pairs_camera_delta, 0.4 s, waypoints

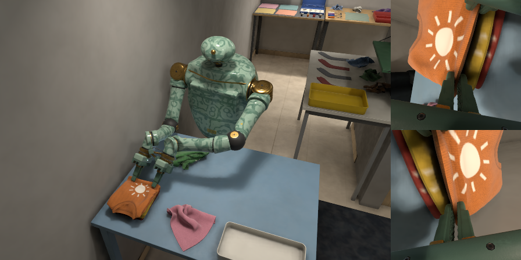R -292 235 1383, -38 92 -5, -26 -16 -95, 7. L -189 257 1347, -41 91 -4, 25 16 95, 7. Base. Camera 1072, -2 -80 -60

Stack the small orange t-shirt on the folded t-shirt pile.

R: position x=+5 y=-4 z=+7 rotation rx=+0.1 ry=+0.1 rz=+0.1 grip=-1 | L: position x=+6 y=-4 z=+8 rotation rx=+0.2 ry=+0.0 rz=-0.2 grip=-1 | base forward=+0 left=+0 turn_left=+0.0
